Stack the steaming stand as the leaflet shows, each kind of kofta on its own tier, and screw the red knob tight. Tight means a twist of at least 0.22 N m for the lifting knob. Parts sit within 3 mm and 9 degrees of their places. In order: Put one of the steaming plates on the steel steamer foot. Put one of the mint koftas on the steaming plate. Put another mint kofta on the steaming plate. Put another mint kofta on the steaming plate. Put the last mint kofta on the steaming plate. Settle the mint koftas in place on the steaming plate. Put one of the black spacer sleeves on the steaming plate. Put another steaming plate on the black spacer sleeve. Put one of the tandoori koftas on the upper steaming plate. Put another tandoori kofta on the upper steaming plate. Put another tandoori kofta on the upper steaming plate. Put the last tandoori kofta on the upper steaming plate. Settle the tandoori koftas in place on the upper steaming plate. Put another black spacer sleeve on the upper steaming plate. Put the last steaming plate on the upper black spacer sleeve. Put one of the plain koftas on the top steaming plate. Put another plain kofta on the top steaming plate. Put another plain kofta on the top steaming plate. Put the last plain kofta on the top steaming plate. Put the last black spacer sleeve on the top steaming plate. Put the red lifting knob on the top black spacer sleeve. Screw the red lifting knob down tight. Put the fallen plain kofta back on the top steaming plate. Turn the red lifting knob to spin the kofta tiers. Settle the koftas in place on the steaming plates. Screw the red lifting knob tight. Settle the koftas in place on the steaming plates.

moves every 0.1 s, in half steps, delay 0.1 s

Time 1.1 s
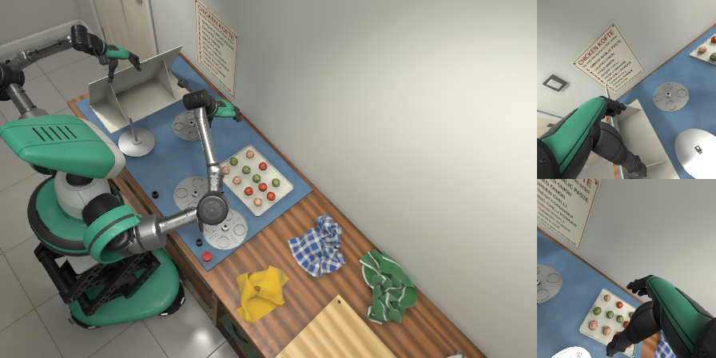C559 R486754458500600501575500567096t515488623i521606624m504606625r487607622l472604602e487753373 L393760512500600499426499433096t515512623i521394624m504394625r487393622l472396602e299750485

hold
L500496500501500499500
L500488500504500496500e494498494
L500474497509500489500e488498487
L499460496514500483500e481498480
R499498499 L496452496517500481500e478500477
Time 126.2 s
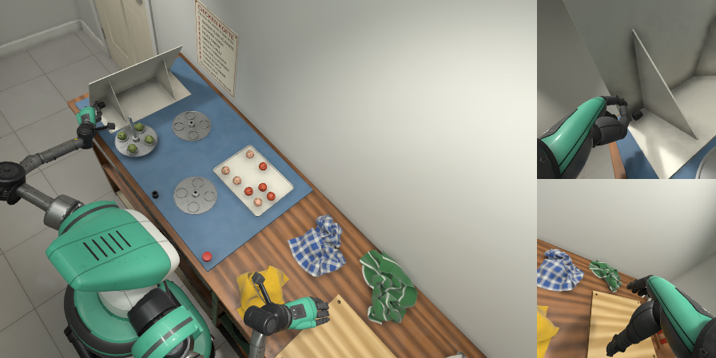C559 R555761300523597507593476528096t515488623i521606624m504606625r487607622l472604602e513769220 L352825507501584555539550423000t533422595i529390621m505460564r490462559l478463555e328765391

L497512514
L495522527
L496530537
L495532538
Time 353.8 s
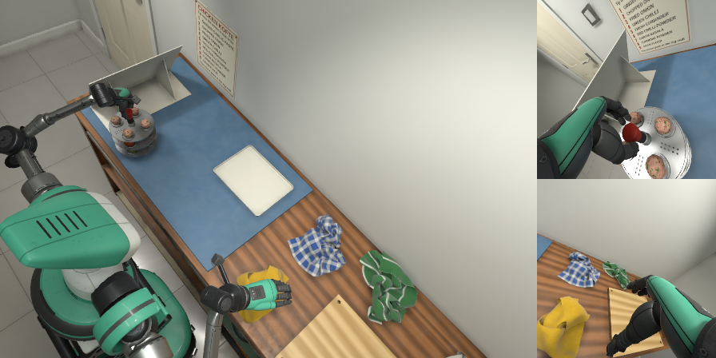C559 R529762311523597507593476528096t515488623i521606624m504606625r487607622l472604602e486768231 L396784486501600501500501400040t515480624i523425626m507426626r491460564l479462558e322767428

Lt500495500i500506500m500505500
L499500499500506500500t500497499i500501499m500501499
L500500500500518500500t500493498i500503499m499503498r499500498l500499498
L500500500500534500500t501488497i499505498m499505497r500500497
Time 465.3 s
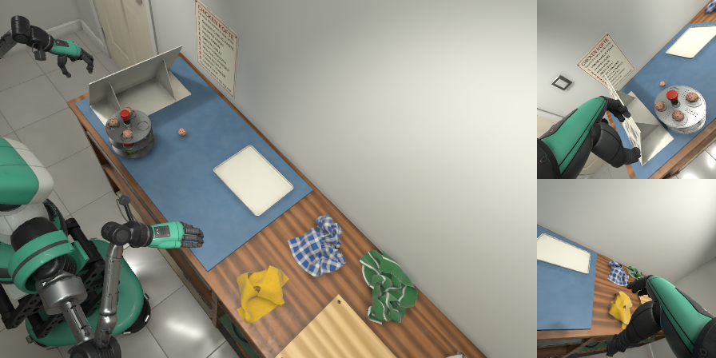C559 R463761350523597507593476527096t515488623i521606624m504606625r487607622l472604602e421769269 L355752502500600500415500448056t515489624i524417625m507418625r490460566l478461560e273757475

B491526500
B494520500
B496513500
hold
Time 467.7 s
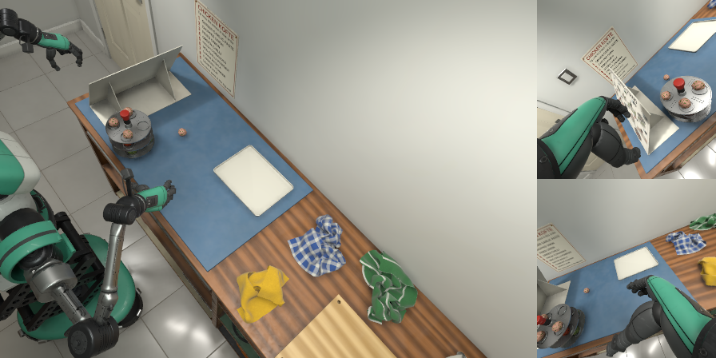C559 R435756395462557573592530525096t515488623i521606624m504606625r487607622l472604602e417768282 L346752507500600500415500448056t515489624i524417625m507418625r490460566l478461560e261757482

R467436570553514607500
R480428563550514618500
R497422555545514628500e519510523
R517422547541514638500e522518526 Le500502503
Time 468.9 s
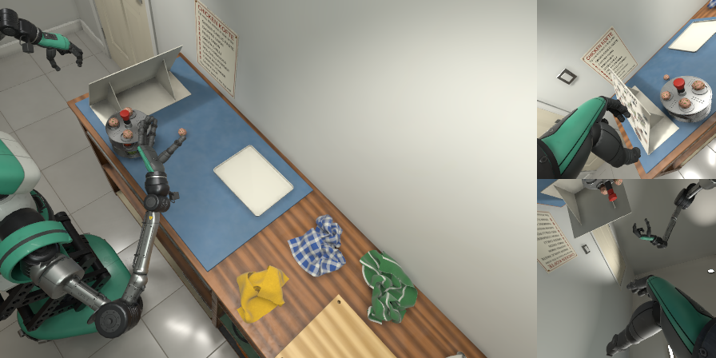C559 R450721419548454575416501555096t515488623i521606624m504606625r487607622l472604602e428775296 L346752507500600500415500448056t515489624i524417625m507418625r490460566l478461560e261758482

R535496502513492612500
R552506500509502613500e504500507
R557522496503508613500e504502507
R550544497496508612500
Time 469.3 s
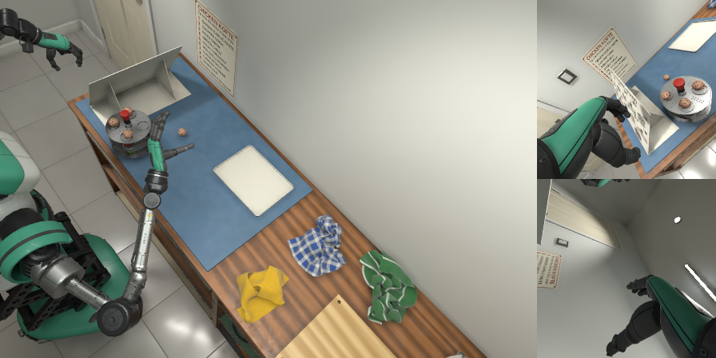C559 R459723420566495575440436549096t515488623i521606624m504606625r487607622l472604602e429777297 L346752507500600500415500448056t515489624i524417625m507418625r490460566l478461560e261758482

R537560495491508609500
R521570493485510603500
R510574487482512594500e505502511
R503570483480512583500e507506513
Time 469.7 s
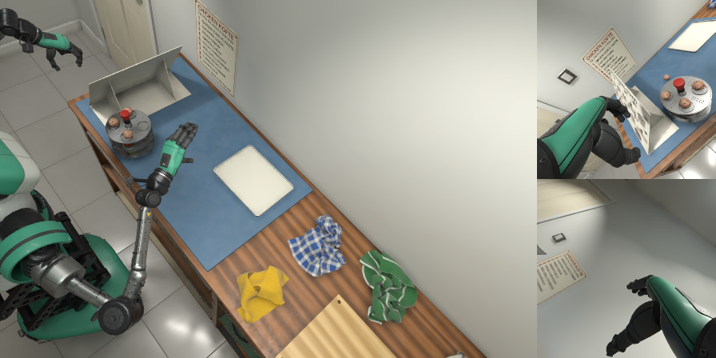C559 R465737419554548569501417556096t515488623i521606624m504606625r487607622l472604602e430776298 L346752507500600500415500448056t515489624i524417625m507418625r490460566l478461560e261758482

R505564476476514570500e507504513
R503556472476516559500
R502550468476518553500
R498546466476516548500
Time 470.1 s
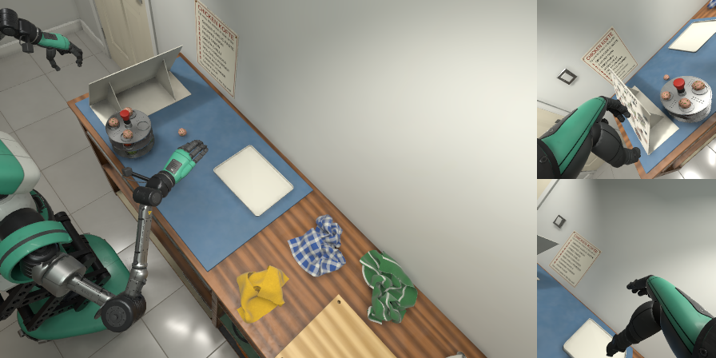C559 R465751413529578556543437565096t515488623i521606624m504606625r487607622l472604602e431777300 L346752507500600500415500448056t515489624i524417625m507418625r490460566l478461560e261757482

R494538467476514542500
R491532467478514535500e507500513
R487528469481512532500e507506513
R486524471482510528500
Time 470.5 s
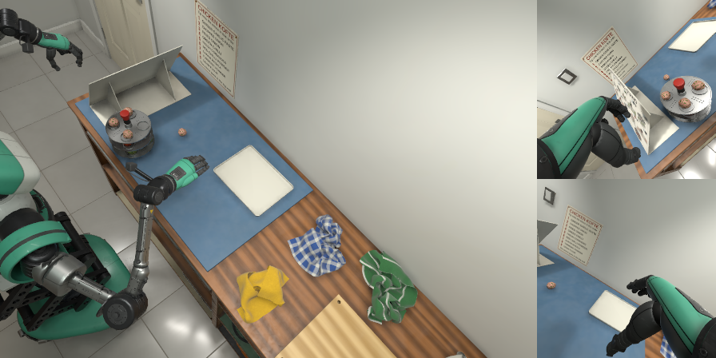C559 R462760406510591541564463567096t515488623i521606624m504606625r487607622l472604602e432776302 L346752507500600500415500448056t515489624i524417625m507418625r490460566l478461560e261758482

R486518474484506524500
R488514479485506519500
R490510481490504515500
R493508487491504511500
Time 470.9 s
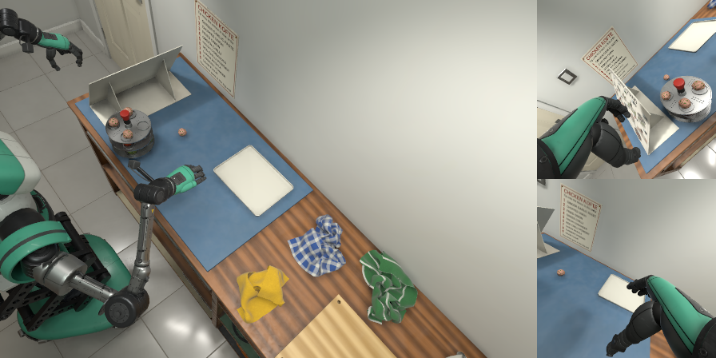C559 R459764401496595531572481566096t515488623i521606624m504606625r487607622l472604602e432776304 L346752507500600500415500448056t515489624i524417625m507418625r490460566l478461560e261758482

R496504490494502506500
R496502496497500503500
hold
hold
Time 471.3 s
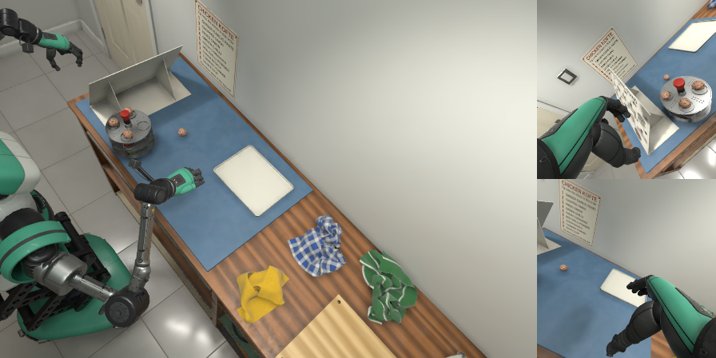C559 R458765399493596528574486566096t515488623i521606624m504606625r487607622l472604602e433776304 L346752507500600500415500448056t515489624i524417625m507418625r490460566l478461560e261758482

hold
Rm500498500
Ri498500500m500481499r500489501l500498501
Ri496500500m500456485r500458494l502476507
Ri495500500m502445462r502436467l506446496
Rm502458456r503448447l507438468
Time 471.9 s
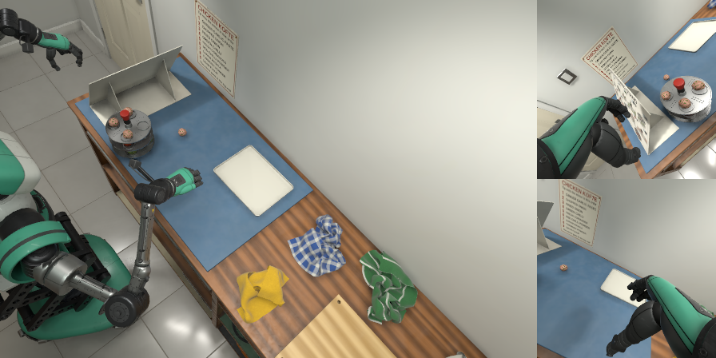C559 R458765399493596528574486566086t515488623i518605624m504573618r487578620l473590608e433776304 L346752507500600500415500448056t515489624i524417625m507418625r490460566l478461560e261758482

Ri498500500m502482468r502476456l504462454
Rl502488463
Rm500499494l500501483
Ri500499500m500500496r500501495
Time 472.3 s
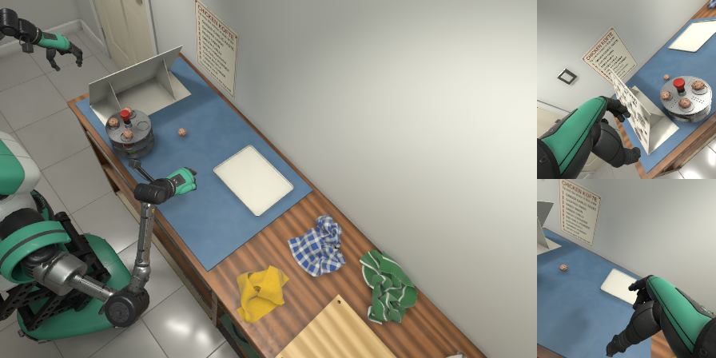C559 R458765399493596528574486566072t515488623i516605624m506544578r490539570l478539563e433776304 L346752507500600500415500448056t515489624i524417625m507418625r490460566l478461560e261758482

R501504513500500503500t500506501i500494501
R501512533501502504500t500511501i500489501
R500524561504502507500t500512501i500485501
R498536590505504511500t500513500i500486500
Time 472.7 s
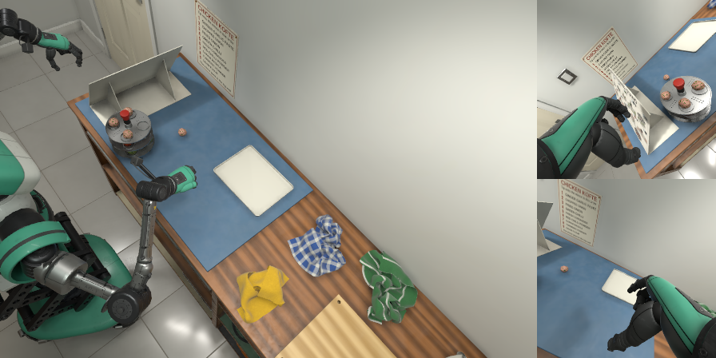C559 R458766403491595529574487566059t515496624i516596625m506544575r490540566l478539560e434777306 L346752507500600500415500448056t515489624i524417625m507418625r490460566l478461560e261758482

R496546612507504513500t500513500i500487500l501500500
R493552623508506514500t500512500i500494500
R489556627510506513500t500506500i500495500
R485558626510506513500t500501500i500499500
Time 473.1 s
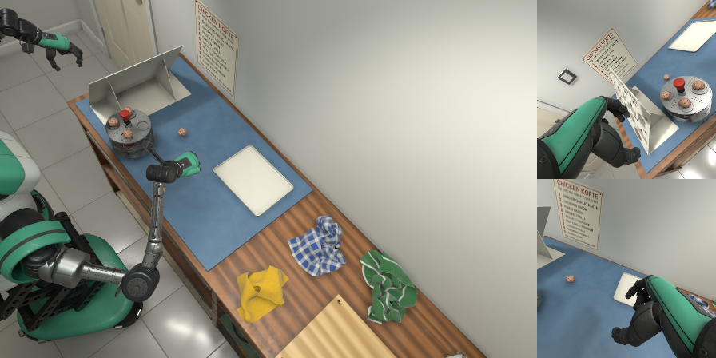C559 R457775426483593533577492563038t515511624i516582625m506544575r490540566l479539560e438781322 L346752507500600500415500448056t515489624i524417625m507418625r490460566l478461560e261758482

R482560626508506511500t500506500i500491500m500500498r500500499l500500499
R480562624508506511500t500501500i500499500m500499500r500499500
R478564624510506510500t500505500i500494500m500499500r500500499
R475566621510506510500t500499500i500503500m500500501r500500501
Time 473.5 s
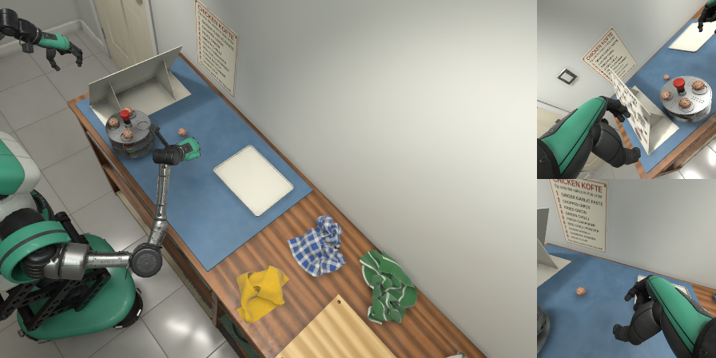C559 R454787451476589539580496560032t515514624i516578625m506543574r490540566l479539559e438787341 L346752507500600500415500448056t515489624i524417625m507418625r490460566l478461560e261758482

R473566620510506510500l500500501e476520584
R473568620508508509500i499504500e470516584
R472568618510508507500
R469574615508506506500
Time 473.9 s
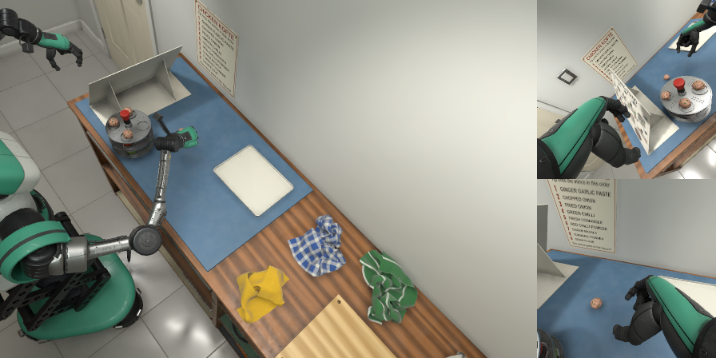C559 R448801476471585544583499556033t515513624i515580625m506544575r490540566l478539560e433791358 L346752507500600500415500448056t515489624i524417625m507418625r490460566l478461560e261758482

R471574608507506507500
R474570597506506506500
R480560575506506503500
R488546551
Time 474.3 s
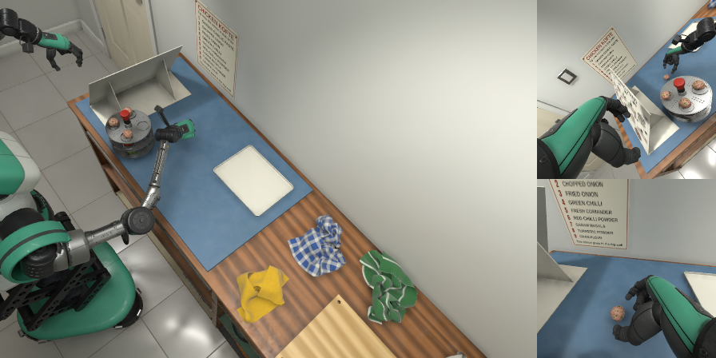C559 R442815497468582548584501554034t515513624i515580625m506544575r490540567l478539560e423794376 L346752508500600500415500448056t515489624i524417625m507418625r490460566l478461560e261758482

R497528525
R500512508
hold
hold
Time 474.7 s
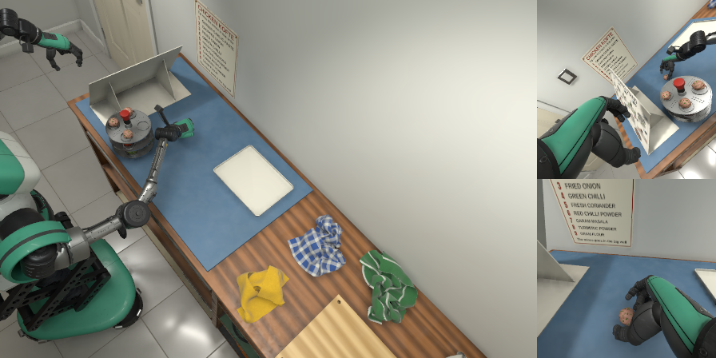C559 R441820502469581549585500553034t515513624i515580625m506544575r490540567l478539560e418794382 L346752507500600500415500448056t515489624i524417625m507418625r490460566l478461560e261758482

hold
R501500501
R510504502
R517510503501500501500
R516524502
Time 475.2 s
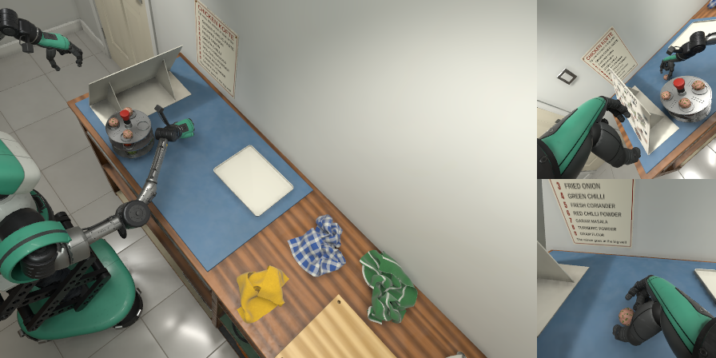C559 R442821502469581550585500553034t515513624i515580625m506544575r490540567l478539560e418794382 L346752507500600500415500448056t515489624i524417625m507418625r490460566l478461560e261758482

R506538500t500503500i500497500
R500540500t500506500i500495500
R500534500i500495500
R500518500t500505500i500495500
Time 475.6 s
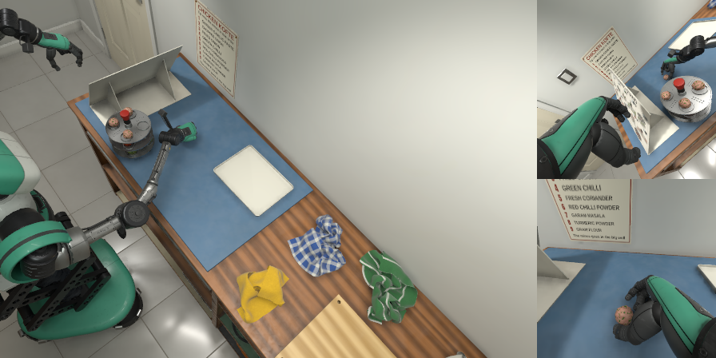C559 R444827502468581550585501553030t515516624i515578625m506544575r490540567l478539560e417796382 L346752507500600500415500448056t515489624i524417625m507418625r490460566l478461560e261758482

R499510499t500504500i500495500
Rt500504500i500495500
Rt500504500i500495500
Rt500504500i500495500
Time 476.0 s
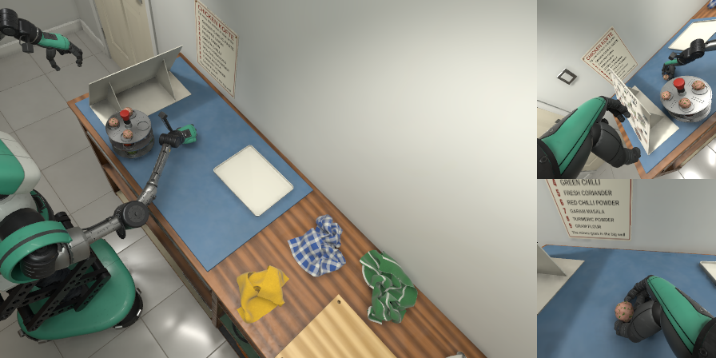C559 R443830502469581550585500553022t515521624i515572625m506544574r490540567l478539560e416797382 L346752507500600500415500448056t515489624i524417625m507418625r490460566l478461560e261758482

Rt500504500i500495500
Rt500502499i500497499r500500499
Rt500506498i501493498m500500498r500500498l501500498
Rt500511497i501489497m500500497r500500497l501500497
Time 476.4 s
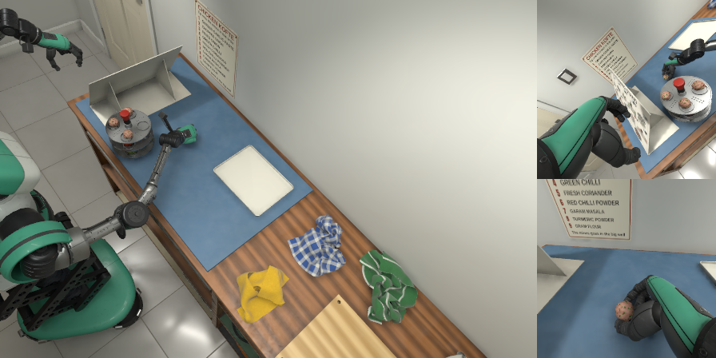C559 R443830502469581550585500553019t515523624i515570625m506544574r490540566l478539560e416797382 L346752507500600500415500448056t515489624i524417625m507418625r490460566l478461560e261758482

Rm500500497r500500497
Rt501511498i501490498m500500497r500500497l501500497
R500488500m500500497r500500497
R500470500m500500497r500500497l501500498e509484497
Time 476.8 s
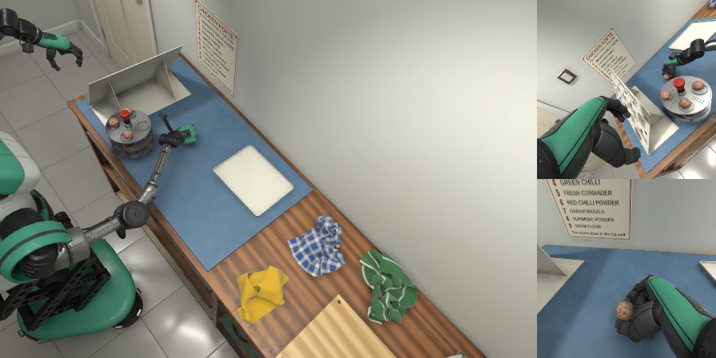C559 R444830502469581550585500553017t515524624i515569625m506544571r490540563l479539556e416797382 L346752507500600500415500448056t515489624i524417625m507418625r490460566l478461560e261758482

R497442497500496500500m500500497r500500497l500500498e514474497
R494416494500494500500e516468496
R487398493500490500500m500500497r500501497l500500498e516464496
R480390488500486500500e516460496
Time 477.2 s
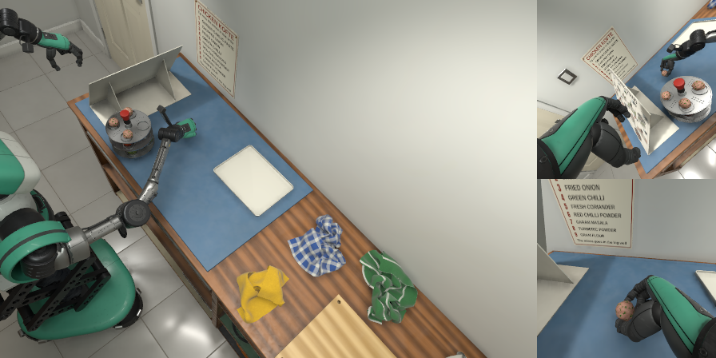C559 R443817502467581549584500555017t515524624i515569625m506544567r490540559l479539554e418793382 L346752507500600500415500448056t515489624i524417625m507418625r490460566l478461560e261758482

R473392484500480500500m500500497r500501498l500501498e517460495
R464394479500476500500
R452404474500472500500
R440412469500466500500m500501498r500501499l500501499
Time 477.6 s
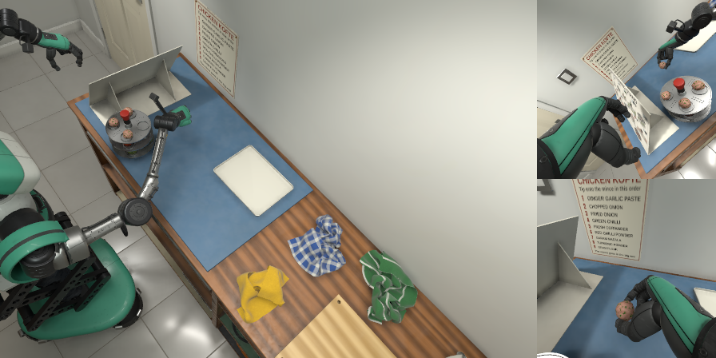C559 R436796498461581545575500566017t515524624i515569625m506544564r490541557l478540552e422786380 L346752507500600500415500448056t515489624i524417625m507418625r490460566l478461560e261758482

R426434463499464501500
R412458460499462501500
R406490460499466501500r499501499l500501500
R407516464500472500500
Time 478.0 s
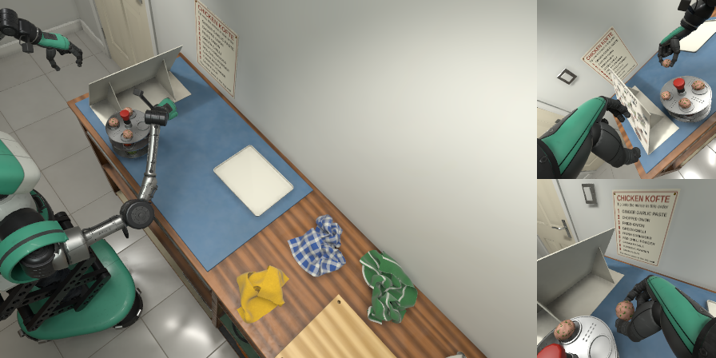C559 R421784490452581534557500582018t515524624i515569625m506545562r490542556l478541551e424784378 L346752507500600500415500448056t515489624i524417625m507418625r490460566l478461560e261758482

R427532473499482501500e506534477
R454538483499488501500
R479530492
hold
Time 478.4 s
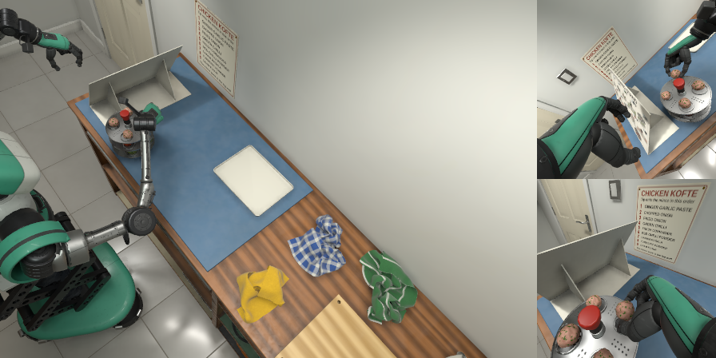C559 R408790485448581528547500588018t515524624i515569625m506545562r490542556l478542551e425790374 L346752507500600500415500448056t515489624i524417625m507418625r490460566l478461560e261758482

R500504500
hold
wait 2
R499512499t500508499i501491498r500501500
R499526499t500506499i501493499
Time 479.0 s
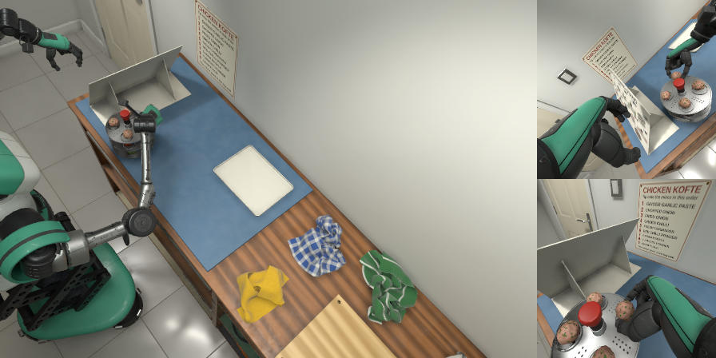C559 R408791485448581527547500588018t515524624i515569625m506545562r490542556l478542551e425791374 L346752507500600500415500448056t515489624i524417625m507418625r490460566l478461560e261758482

R500534500t500505499i501494499m500500501
R500528500i501495499m500500502r500500501
R499516501t500504499l501499501
R499508499i501495499m500499502r500499502l501499502
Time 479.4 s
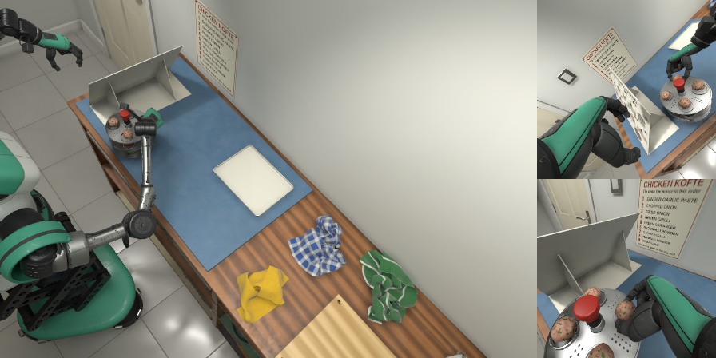C559 R408797485448581527547500588019t515524624i515569625m506545563r490543556l478542551e425794373 L346752507500600500415500448056t515489624i524417625m507418625r490460566l478461560e261758482

Ri500496499m500499502r500499502
hold
Rm500500502r500500501l500500501
Rr500500501
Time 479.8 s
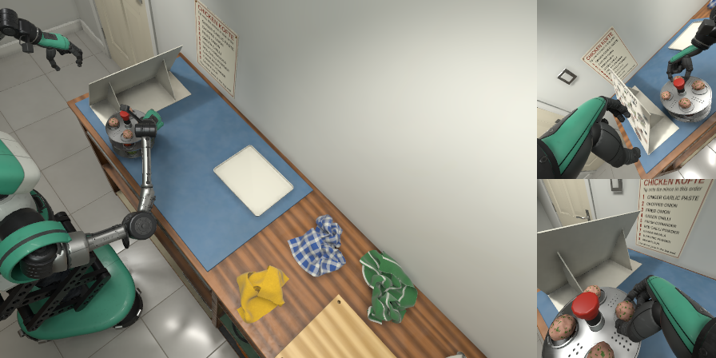C559 R407798485448581527547500588018t515523624i515569625m506544566r490542559l478541553e425795372 L346752507500600500415500448056t515489624i524417625m507418625r490460566l478461560e261758482

Rt500504500
hold
Rm500500501l501499501
Rr500500501
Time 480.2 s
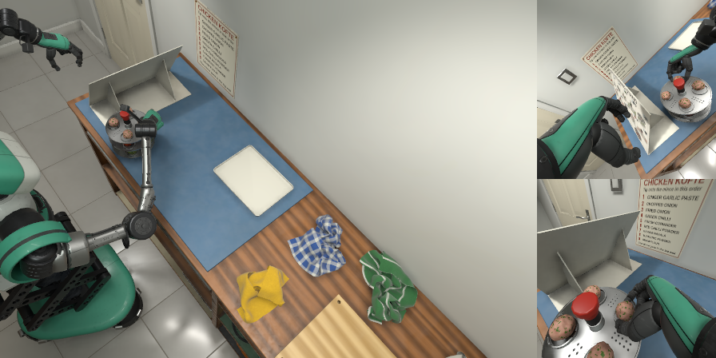C559 R407798485448581527547500588019t515523624i515569625m506544567r490542559l478541554e425795372 L346752507500600500415500448056t515489624i524417625m507418625r490460566l478461560e261758482

hold
Ri501496500
R499500501
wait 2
Rt500502500i500498500
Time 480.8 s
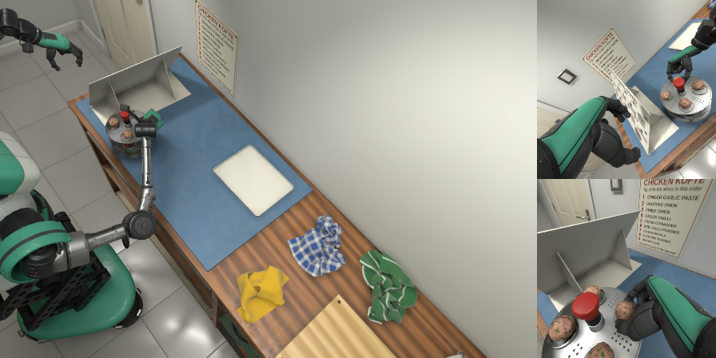C559 R407798485448581527547500588018t515523625i515570626m506544567r490542560l479540555e425795372 L346752507500600500415500448056t515489624i524417625m507418625r490460566l478461560e261758482

Rt500501500i499500500
Rt500499500i500501500
Rt500498500i500502500
Rt500497500i501502500
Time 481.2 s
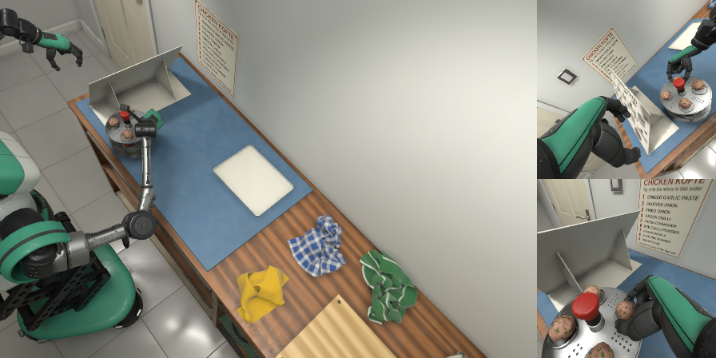C559 R407798485448581527547500588020t515523625i515571626m506544568r490542560l479540555e425795372 L346752507500600500415500448056t515489624i524417625m507418625r490460566l478461560e261758482

Rt500496500i500503500
Rt500492500i500506500m500500502r500500502l500500502
Rt500494500m500500504
Rt500497500m500500505
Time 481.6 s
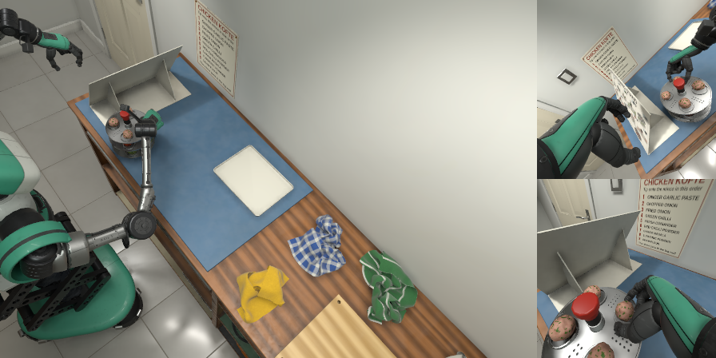C559 R407798485448581527547500588028t515517625i515576626m506544569r490542561l479540556e425795372 L346752507500600500415500448056t515489624i524417625m507418625r490460566l478461560e261758482

Rm500500504r500500502l500500502
Rr500500502
Rr500500502l500500502
Rm500500501
Rr500499501
Rr500499501l501499501
hold
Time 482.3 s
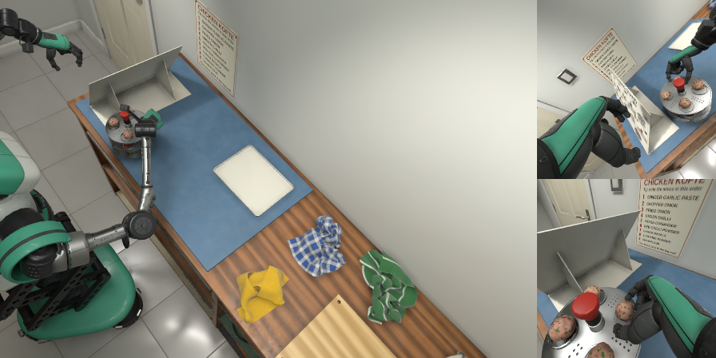C559 R407798485448581527547500588030t515515625i515578626m506544574r490541565l479539560e425795372 L346752507500600500415500448056t515489624i524417625m507418625r490460566l478461560e261758482

Rr500499501
R501496499
R504482499501500501500
R511464495503500503500
R529454486505498509500
R550456477508498517500
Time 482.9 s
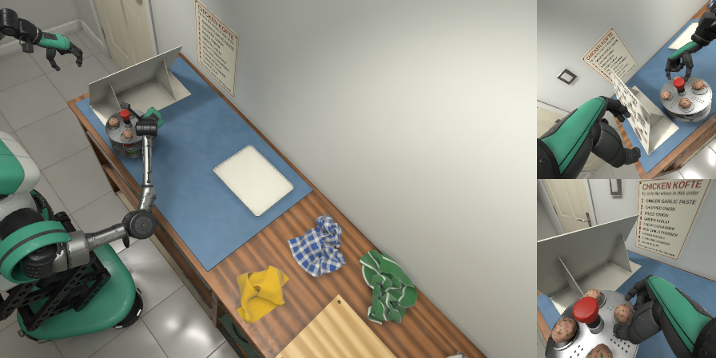C559 R409793485447580528547500588030t515515625i515578626m506544574r490540566l479539560e425794373 L346752507500600500415500448056t515489624i524417625m507418625r490460566l478461560e261758482

R563474473512496524500
R564496472514494526500
R556516477514494529500
R546526481515494530500
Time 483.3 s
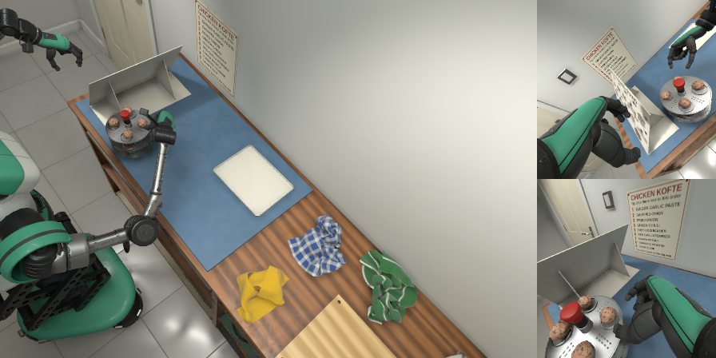C559 R420789480434568532544500590030t515515625i515578626m506544574r490540566l479539560e427795368 L346752507500600500415500448056t515489624i524417625m507418625r490460566l478461560e261758482

R537536487515494530500
R531542489514492529500
R521548493512492530500
R513554496512494530500
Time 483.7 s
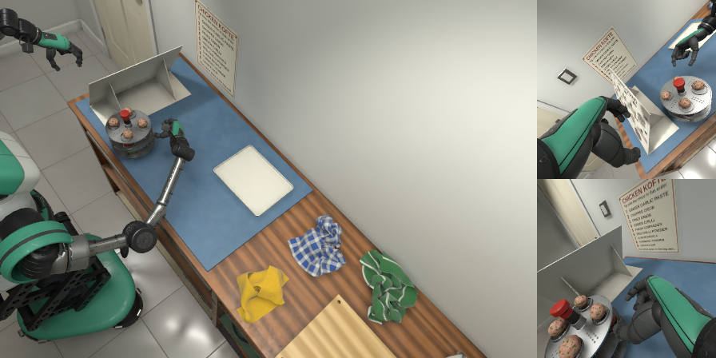C559 R427796477420550534539500592030t515515625i515578626m506544574r490540566l479539560e425803365 L346752507500600500415500448056t515489624i524417625m507418625r490460566l478461560e261758482

R504560502512496530500
R497560506511496529500
R491552508508498523500
R490540507507498516500
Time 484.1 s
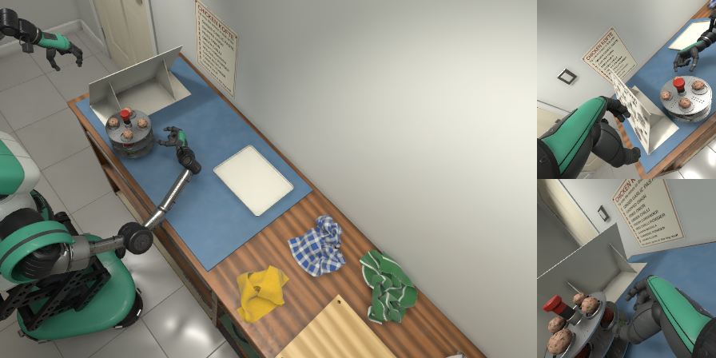C559 R427807478411529535536500593030t515515625i515578626m506544574r490540566l479539560e420810367 L346752507500600500415500448056t515489624i524417625m507418625r490460566l478461560e261758482

R493522504
R496508501501500504500
R500500500
hold
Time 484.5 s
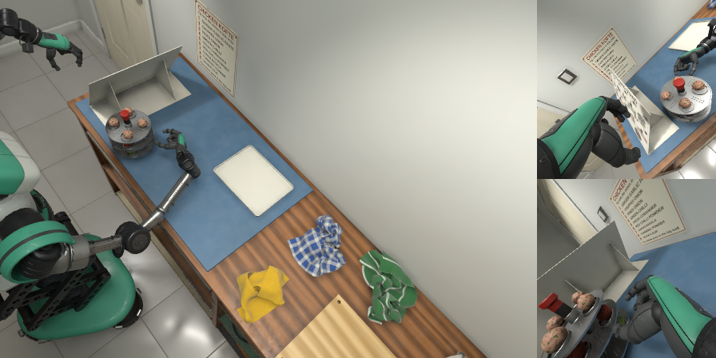C559 R426811478409524535536500593030t515515625i515578626m506544574r490540566l479539560e417813368 L346752507500600500415500448056t515489624i524417625m507418625r490460566l478461560e261758482

hold
hold
L509496495500508500500
L519494488500518500500
L530490479500530500500
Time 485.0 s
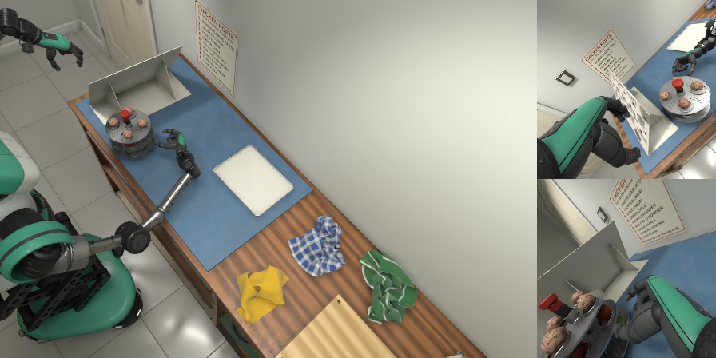C559 R426811479409524535536500593030t515515625i515578626m506544574r490540566l479539560e417813368 L347752507500600500413500451056t515489624i524417625m507418625r490460566l478461560e262757482

L540490475500538500500
L549488473500546500500
L552490470500550500500e538476508
L552494470500550500500
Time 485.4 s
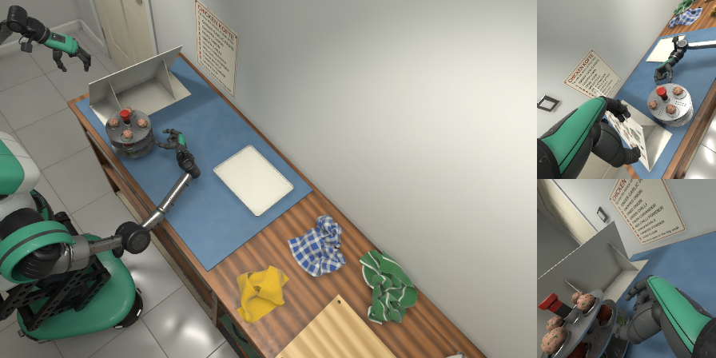C559 R426811479409524535536500593030t515515625i515578626m506544574r490540566l479539560e417813368 L355750502500600500403500476056t515489624i524417625m507418625r490460566l478461560e267755484

L551498473501550499500
L551500473501552499500
L550502474500552500500
L551506476500550500500
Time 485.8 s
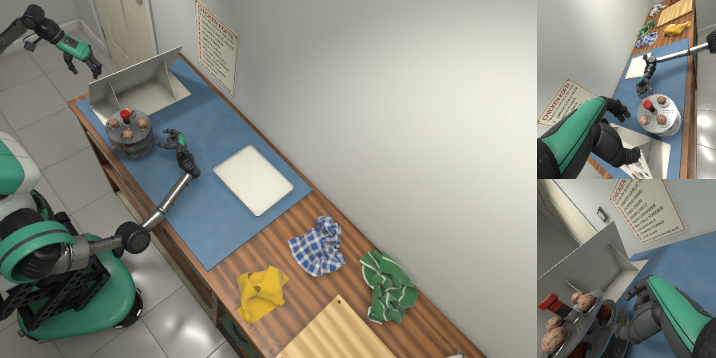C559 R426811479409524535536500593030t515515625i515578626m506544574r490540566l479539560e417813368 L366749496500600500401500512056t515489624i524417625m507418625r490460566l478461560e276751485

L550510477500550500500
L550512477500550500500
L549512478500552500500
L547516480500552500500e568494499
